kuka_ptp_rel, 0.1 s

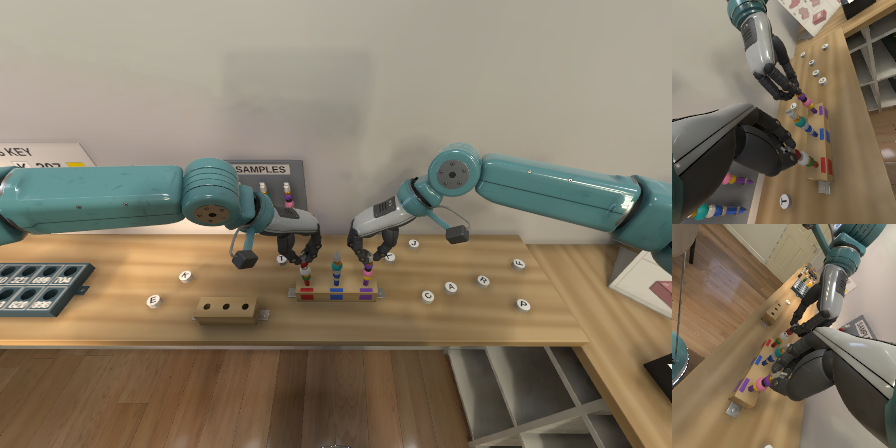R joints 86 38 -87 101 98 -55 -28, 455 -68 141, 0 -1 -100, 9 100 -1, 5, tips 15 36 124, 24 56 125, 6 57 124. L joints 94 41 -99 114 70 -47 26, 451 67 141, 0 0 -100, -57 82 0, 4, tips 16 -38 123, 24 -57 125, 6 -57 125. Torso joints 349. Base. Head 0 45. Camera 135 0 547, 71 0 -71, 0 -100 0

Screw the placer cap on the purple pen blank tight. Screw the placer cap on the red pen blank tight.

R: PTP_REL {A1 0.53, A2 0.89, A3 -1.24, A4 3.97, A5 -9.02, A6 0.90, A7 14.86}
R: GRIP(0.0)
R: SET_thumb({thumb_x -0.9, thumb_y -1.0, thumb_z 0.0})
R: SET_middle({middle_x -0.2, middle_y 1.3, middle_z 0.8})
L: PTP_REL {A1 -0.99, A2 -0.83, A3 1.44, A4 -3.87, A5 9.76, A6 -1.08, A7 -15.74}
L: GRIP(0.0)
L: SET_thumb({thumb_x -0.1, thumb_y 1.1, thumb_z 1.1})
